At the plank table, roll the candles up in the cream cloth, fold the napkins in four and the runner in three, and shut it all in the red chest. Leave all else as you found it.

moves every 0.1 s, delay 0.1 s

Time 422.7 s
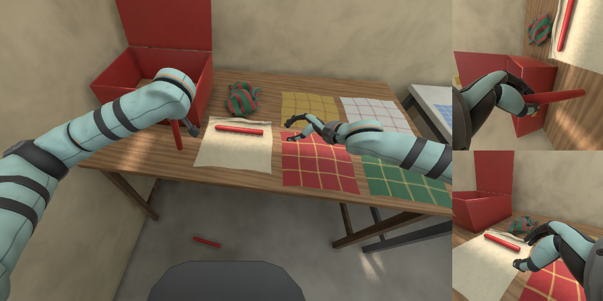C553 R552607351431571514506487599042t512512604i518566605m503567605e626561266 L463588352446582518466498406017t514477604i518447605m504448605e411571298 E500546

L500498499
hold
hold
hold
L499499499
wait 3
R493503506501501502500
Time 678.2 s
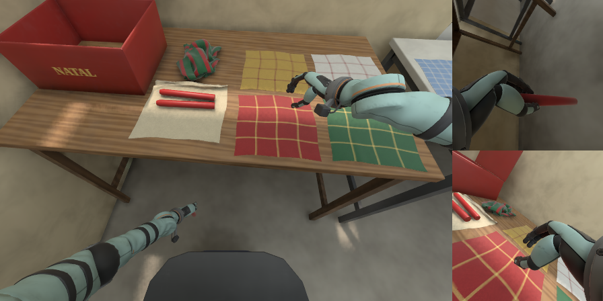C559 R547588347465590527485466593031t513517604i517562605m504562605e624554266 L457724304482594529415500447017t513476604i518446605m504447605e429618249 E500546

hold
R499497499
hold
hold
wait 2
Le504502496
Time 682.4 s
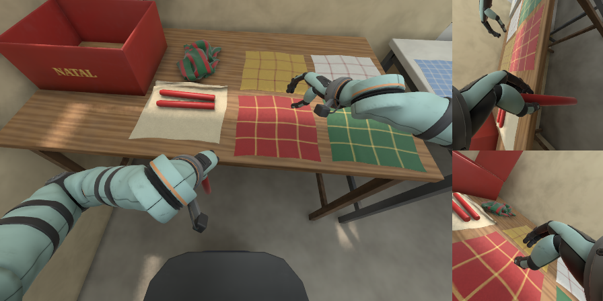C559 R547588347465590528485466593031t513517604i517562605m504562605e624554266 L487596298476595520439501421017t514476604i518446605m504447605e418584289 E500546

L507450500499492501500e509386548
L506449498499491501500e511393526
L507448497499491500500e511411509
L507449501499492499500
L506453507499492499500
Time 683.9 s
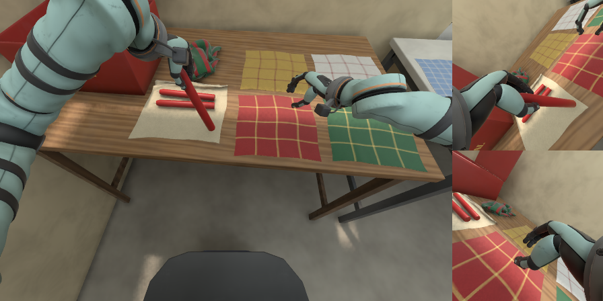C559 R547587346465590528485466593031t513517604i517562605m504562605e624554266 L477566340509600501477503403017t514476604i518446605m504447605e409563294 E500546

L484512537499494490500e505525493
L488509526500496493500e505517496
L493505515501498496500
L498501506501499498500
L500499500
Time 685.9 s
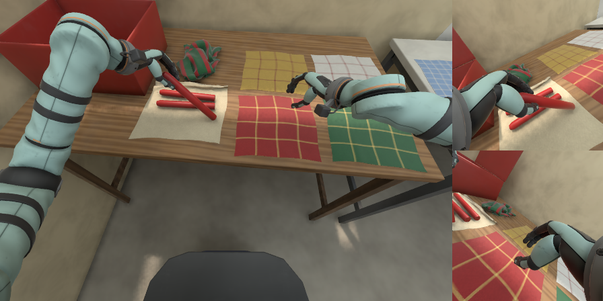C559 R547588347465590528485466593031t513517604i517562605m504562605e624554266 L464581353549587498485506401017t512476604i518446605m504447605e404585280 E500546

L483514501499500485500e501522482
L484514500499500485500
L485515500499500486500
L486516500499500486500t502486496m500506498
L487516500499499487500
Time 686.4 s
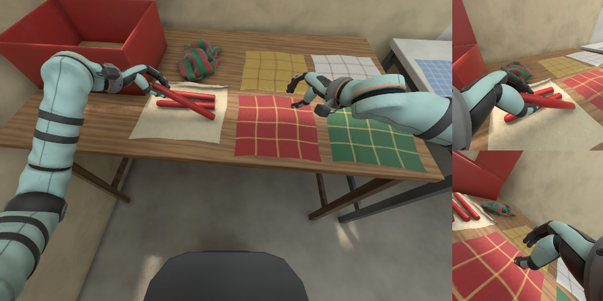C559 R547588347465590528485466593031t513517604i517562605m504562605e624554266 L456589354571570496487507401017t512476604i518446605m504447605e404596270 E500546

L489516500499499487500
L490515499499500488500
L492514499499500490500
L496508499499500493500t502488497i500507498m500505498
Lt501490497i500506498m500504498
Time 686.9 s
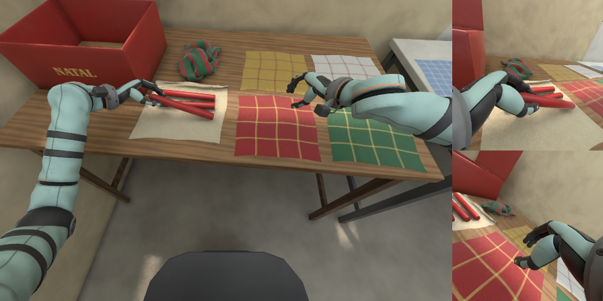C559 R547588347465590528485466593031t513517604i517562605m504562605e624554266 L452597354584554495489507401017t513476604i518446605m503447605e407602265 E500546

L500498499m500504499
hold
L499499499t501491498i499505499
L497505500501500501500t501492498m501503499
L495511500t501493498i499504499
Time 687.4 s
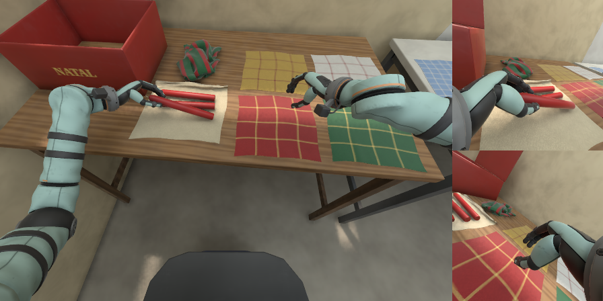C559 R547588347465590528485466593031t513517604i517562605m504562605e624554266 L451598354584554495489508401017t513476604i518445605m503447606e407602265 E500546

L495513500t500494499
L496512499i500504499
L497512499e507505499
L498511499m500502499
L498509499i500503499
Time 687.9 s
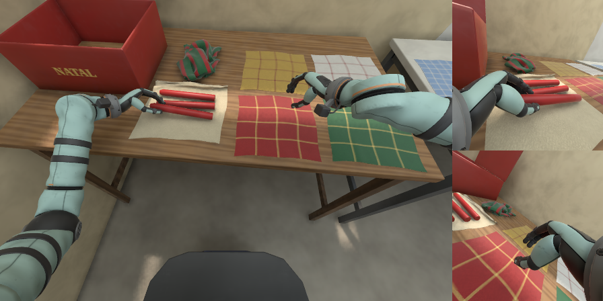C559 R547588347465590528485466593031t513517604i517562605m504562605e624554266 L449606355584554495489508401018t513477604i518445605m504447606e409604263 E500546

L498507499
L499506499
L499506499
hold
hold
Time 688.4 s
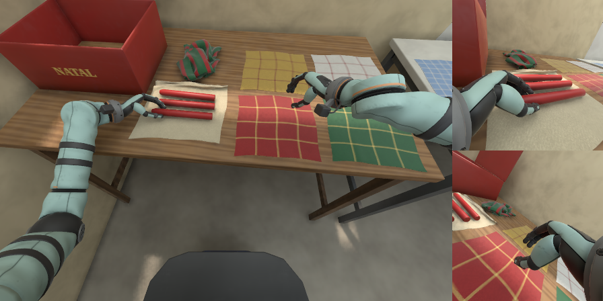C559 R547588347465590528485466593031t513517604i517562605m504562605e624554266 L448610355584554495489508401018t513476604i518445605m504446606e410605262 E500546

hold
Lt500497499i500502500m500502499
Lt501500500i500501500m500501500
Lt500501500i500499500m500499500
Lt500501500i500498500m500498500
Lt500502500i500497500m500497500
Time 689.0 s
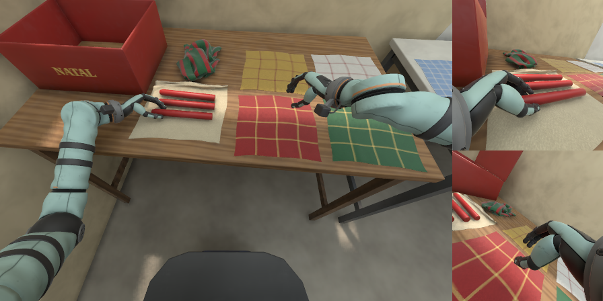C559 R547588347465590528485466593031t513517604i517562605m504562605e624554266 L448610355584554495489508401021t513478605i518444605m504445606e410605262 E500546

Lt500503500i500497500m500497500
Lt500503500m500496500
Li500499500
hold
hold
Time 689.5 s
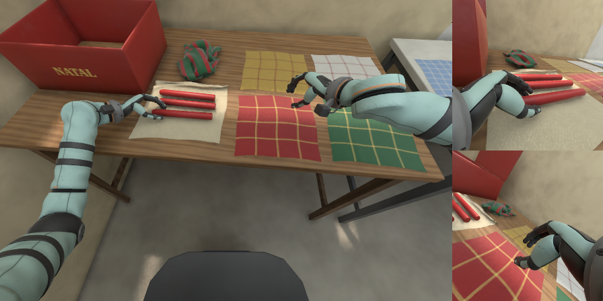C559 R547588347465590528485466593031t513517604i517562605m504562605e624554266 L448610355584554495489508401028t513481605i518441605m504441606e410605262 E500546

hold
L500498499
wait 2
Lm500499500
Li500499500
Lm500499499
hold
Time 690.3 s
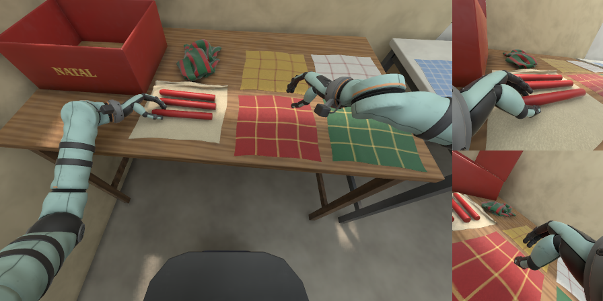C559 R547588347465590528485466593031t513517604i517562605m504562605e624554266 L449609355584554495489508401029t513481605i518441605m504440606e410605262 E500546

hold
L501486499500500504500
L502475498500499509500
L504474499500499512500
L505479501501499513500
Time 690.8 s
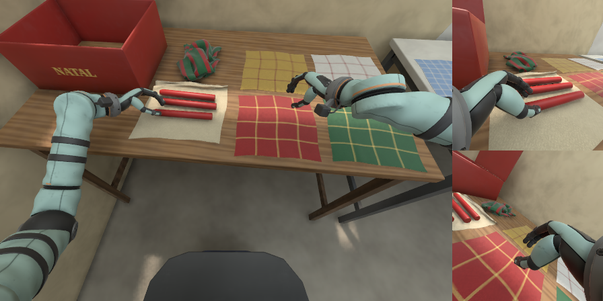C559 R547587347465590528485466593031t513517604i517562605m504562605e624554266 L449602355577564496489507401029t513481605i518440605m504439605e406602265 E500546

L503488501501500509500
L501495500500500503500
Lm500501500
hold
hold
hold
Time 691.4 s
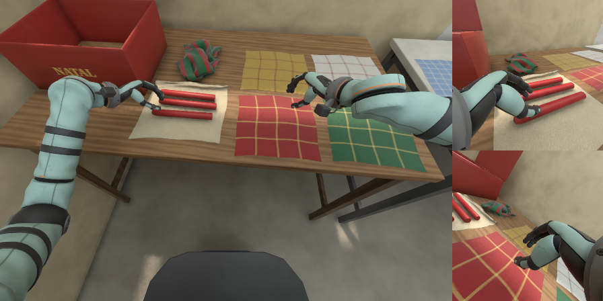C559 R547588347465590528485466593031t513517604i517562605m504562605e624554266 L450599355571570497489506401029t513481605i518440605m504440605e404599266 E500546

hold
L501498498
hold
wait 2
L504496502500500507500t500506500i500494500m500494500
L508493505500500514500t500511500i500488500m500488500
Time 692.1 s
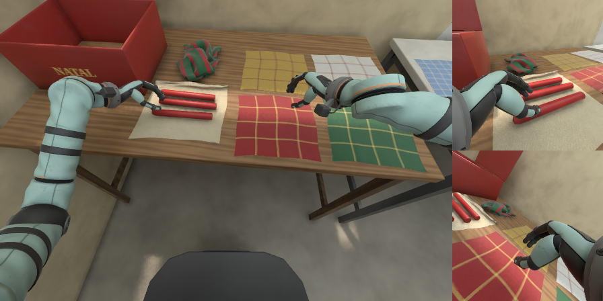C559 R547587347465590528485466593031t513517604i517562605m504562605e624554266 L451599355568573496489506401030t513482605i518439605m504439605e404598268 E500546

L510491506500500516500t500516500i500484500m500484500e504487519
L510491506501499517500t500518500i500483500m500482500
L511491506501499516500t500515500i500486500m500486500
L510491505500499515500
L510491505500499516500
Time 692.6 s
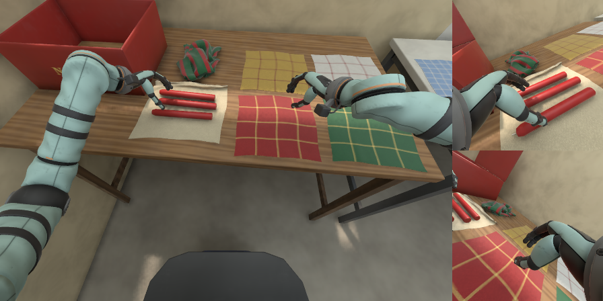C559 R547588347465590528485466593031t513517604i517562605m504562605e624554266 L456596359543590497489503401075t513505605i518417605m504417605e406591277 E500546

L510491505501499516500
L511492505501499516500
L511492505501499516500
L510492506500499516500
L510492505500499515500
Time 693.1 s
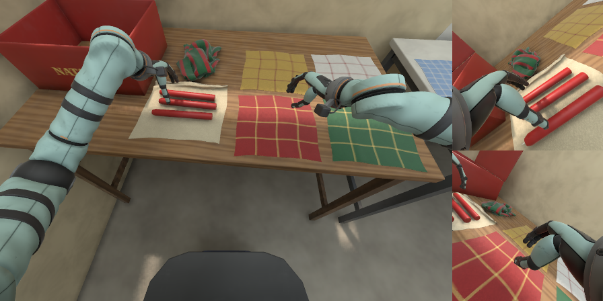C559 R547588347465590528485466593031t513517604i517562605m504562605e624554266 L461593363513599499490500400077t513506605i518416605m504416605e412582287 E500546

L508493503501500512500
L505495502501500508500
hold
L500498499500500501500
hold
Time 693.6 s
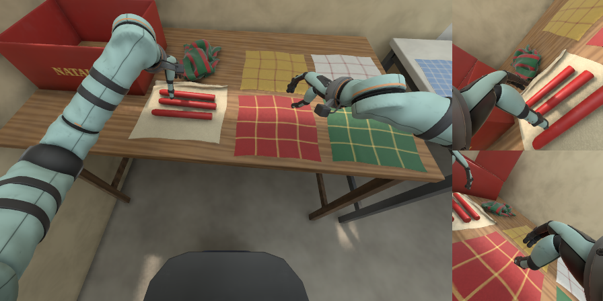C559 R547588346465590528485466593031t513517604i517562605m504562605e624554266 L463591364500600500491500400077t513506605i518416605m504416605e416579291 E500546

L500498499
L500499499
R500499499
R499500499e498500500 L499500499e503498497
Re496498500 Le504494494
Re496497499 Le503490493
R500500498e495497498 Le503489492
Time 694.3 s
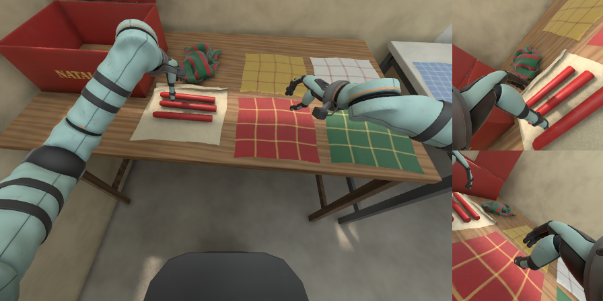C558 R547591348465590528485466593031t513517604i517562605m504562605e623556267 L463595366500600500491500400077t513506605i518416605m504416605e416580290 E500546

Re494495497 Le504487492
Re493494497 Le504484491
Re493494497 Le504483491
Re493493497 Le505483491
Re492493497 L500500498e505483492
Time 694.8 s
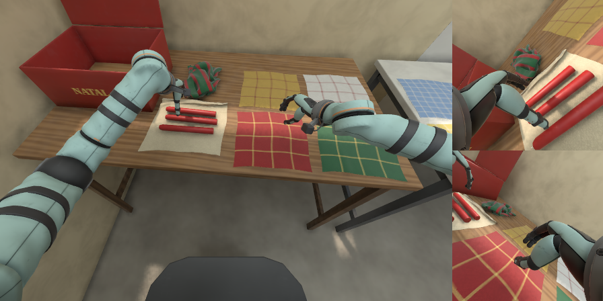C555 R547603355465590528485466593031t513517604i517562605m504562605e620564271 L463607373499600500491500400077t513506605i518416605m504416605e418583292 E500546

Re492493497 Le505482492
R499498499e492492497 Le506482493
Re492492497 L499498499e506482494
Re493494497 Le506485495
Re494495498 Le505487496
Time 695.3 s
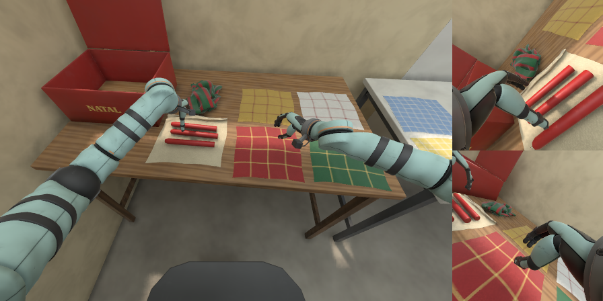C552 R547616361465590527485466593031t513517604i517562605m504562605e617573275 L463620379500600500491500400077t513506605i518416605m504416605e421587294 E500546

R500498499e495495499 L500498499e504490498
R500497499e497496500 L500497499e503493499
Re498498500 Le502496500
hold
hold
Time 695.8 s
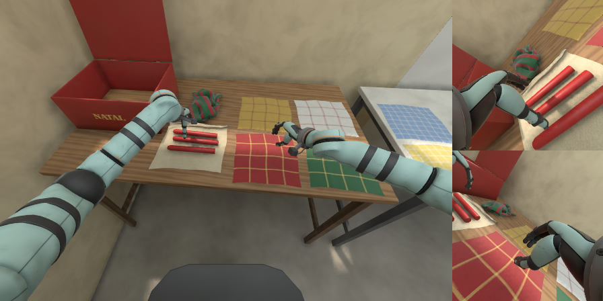C551 R547621363465590527485466593031t513517604i517562605m504562605e615576276 L463625381500600500491500400077t513505605i518416605m504416605e421589295 E500546

hold
hold
L500498498 B501501500
L501498496 B502502499
L502498496 B502503499
L502498496 B503504499
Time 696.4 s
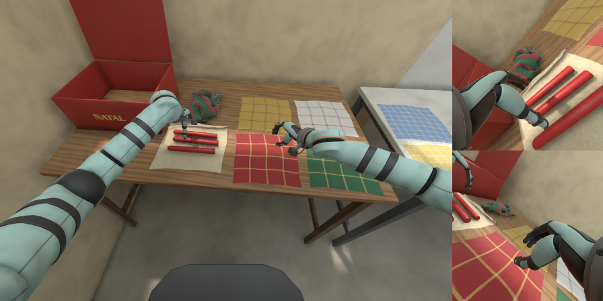C551 R547621363465590528485466593031t513517604i517562605m504562605e615576277 L463625380500600500491500400077t513505605i518416605m504416605e421589295 E500546

L502498495 B504505499
L503498495 B504506499
L504498494500499500500 B504507498
L505498493 B505508498
L505498492 B506509498
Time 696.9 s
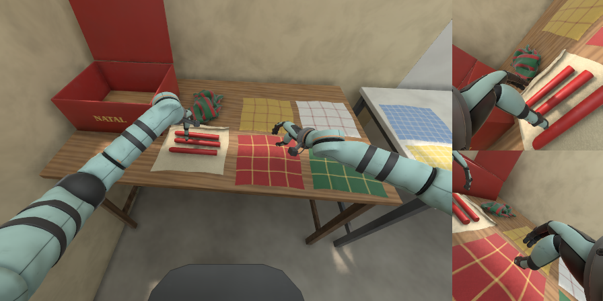C551 R547621363465590528485466593031t513517604i517562605m504562605e615576277 L466625378499600500492500400077t513505605i518416605m504416605e421590294 E500546

L505498492 B507509497
L506499492 B507510497
L507499491500499500500 B507511497
L507498490 B508511497
L508498490 B509511497
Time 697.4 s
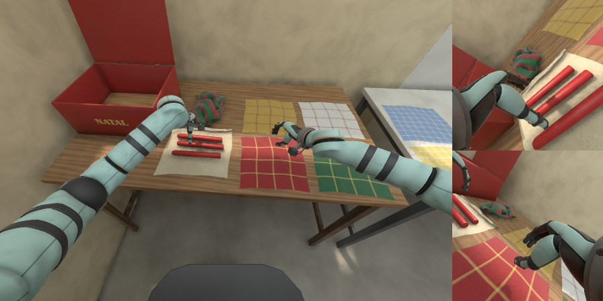C551 R547621363465590527485466593031t513517604i517562605m504562605e615576277 L470625374499600500493500400077t513505605i518416605m504416605e422593293 E500546

L508498490 B509512497
L508498490500499499500 B508513497
L508498489 B509513497
L509498488500499500500 B509513496
L509499489 B509513496
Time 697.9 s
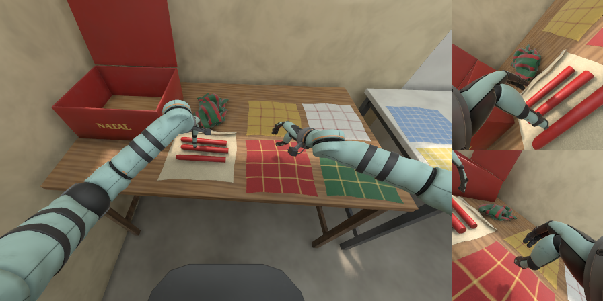C551 R547621363465590528485466593031t513517604i517562605m504562605e615576277 L475624368500600500494500400077t513505605i518416605m504416605e423596291 E500546

L510499489 B510513497
L509499489500499500500 B510513497
L509498490 B509514496
L509498489 B509514496
L508498488500499500500 B510513496
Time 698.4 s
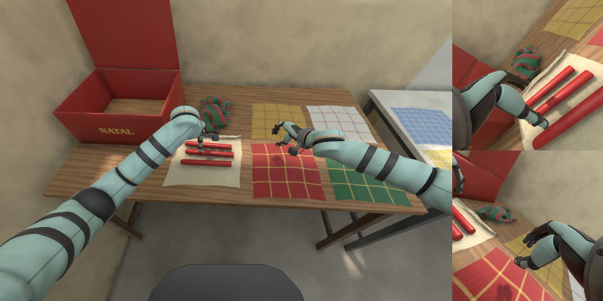C551 R547621363465590527485466593031t513517604i517562605m504562605e615576276 L480625363500600500495500400077t513505605i518416605m504416605e425598289 E500546

L509498489 B509513497
L510499490 B509513497
L509499490 B509512496
L508498491500499500500 B509512496
L508498491 B508512497
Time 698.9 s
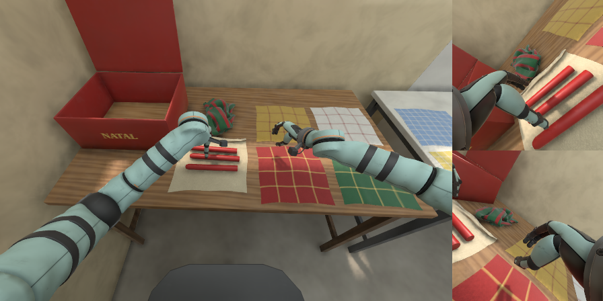C551 R547621363465590528485466593031t513517604i517562605m504562605e615576277 L485625357500600500496500400077t513505605i518416605m504416605e429601288 E500546

L507499491 B507511498
L506499491 B507510498
L507498491500499500500 B507510497
L507498493e504499501 B507509497
L506498494 B506508498
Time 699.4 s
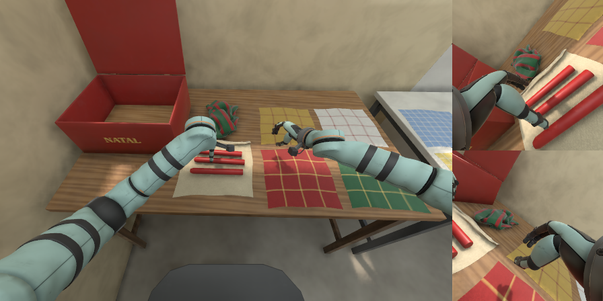C551 R547621363465590528485466593031t513517604i517562605m504562605e615576277 L490625353500600500498500400077t513505605i518416605m504416605e432602287 E500546

L505498494 B505507498
L504499493 B504507498
L503498494 B504506499
L502498495 B504505499
L502499497 B503504499
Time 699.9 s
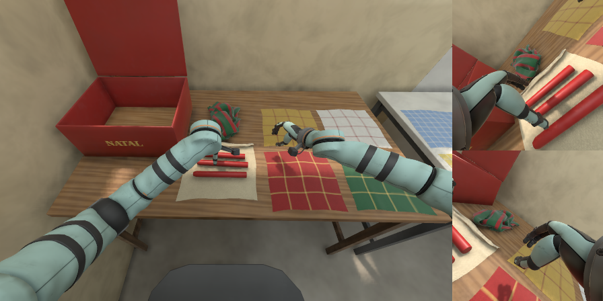C551 R547621363465590528485466593031t513517604i517562605m504562605e615576277 L492625351500600500498500400077t513505605i518416605m504416605e433603286 E500546

L502499498500499500500 B502503499
hold
L501498498
hold
hold
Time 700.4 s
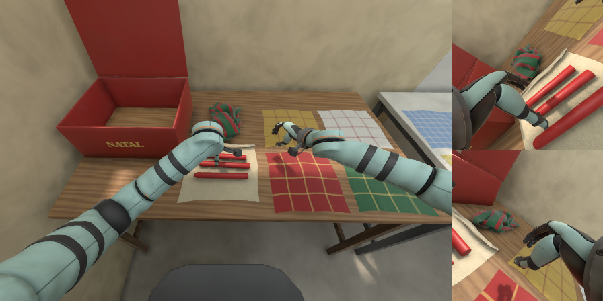C551 R547621363465590528485466593031t513517604i517562605m504562605e615576276 L493625350500600500499500400077t513505605i518416605m504416605e434604285 E500546

hold
L499500500
L500504502
L502508506
L504512509
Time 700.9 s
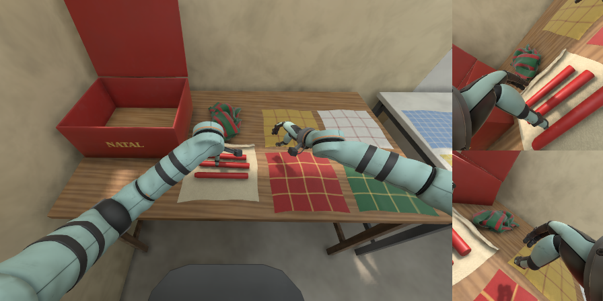C551 R547621363465590528485466593031t513517604i517562605m504562605e615576276 L494627351499600500499500400077t513506605i518416605m504416605e435603286 E500546

L505516510
L504518509
L503519507
L502520504
L500519501
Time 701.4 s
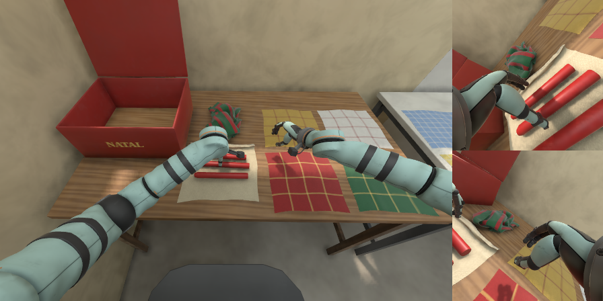C551 R547621363465590528485466593031t513517604i517562605m504562605e615576276 L496637356499600500499500400077t513506605i518416605m504416605e437602287 E500546

L499515499
L499510499
L499504499500500499500
L499500499
hold
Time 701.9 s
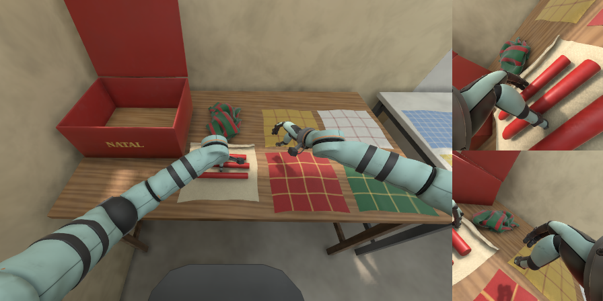C551 R547621363465590528485466593031t513517604i517562605m504562605e615576276 L496644357500600500499500400077t513506605i518416605m504416605e437603286 E500546

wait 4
L498498499
hold
hold
hold
L499498498t500495500i500506500m500506500
L499498497t500490500i500511500m500511500
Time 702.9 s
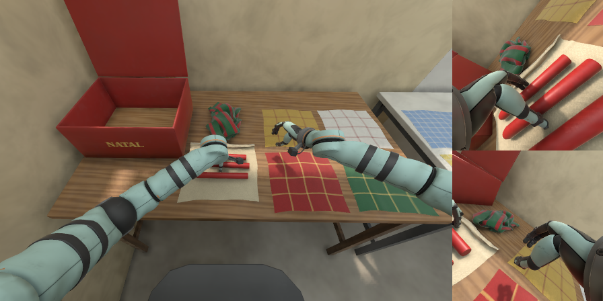C551 R547621363465590528485466593031t513517604i517562605m504562605e615576276 L496644356500600500499500400075t513505605i518417605m504417605e437603286 E500546

L499499497t500489500i500511500m500512500
L499499497t500491499i500511500m500511500
L499499496t500492499i500505500m500505500
L499498496t500497500i500504500m500504500
L500498497i500501500m500501500
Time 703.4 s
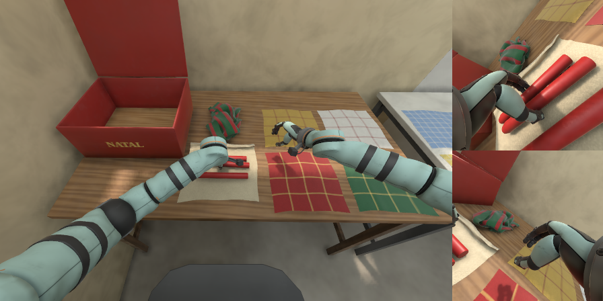C551 R547621363465590528485466593031t513517604i517562605m504562605e615576276 L496644355500600500499500400048t513491604i518431605m504430605e436604285 E500546

L500498497t500496500i500503500m500503500
L499498496t500496500
Li500503500
L499499497t499499500i500500499m500501500
L499499496
